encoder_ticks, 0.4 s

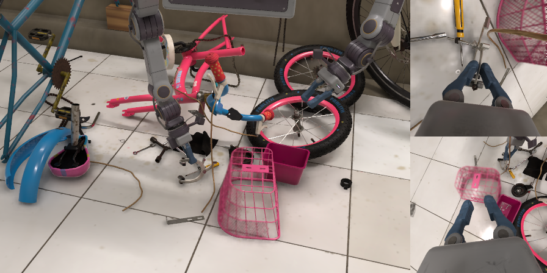R joints 90 47 -7 121 -16 -15 9, 72 -220 340, -34 65 -69, 88 48 2, 20. L joints 28 11 33 44 -10 -10 90, 89 115 73, -20 -45 -87, -79 -44 42, 3. Torso joints 63. Base. Camera -1080 -138 952, 82 15 -55, 19 -98 2
3077,2578,1973,3430,1862,1878,2152,20,2361,2169,2420,2547,1938,1935,3074,3,63,0,0,2048

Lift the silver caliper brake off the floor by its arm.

3077,2590,1988,3430,1881,1877,2268,20,2417,2231,2399,2673,1919,1978,3052,0,63,0,0,2048
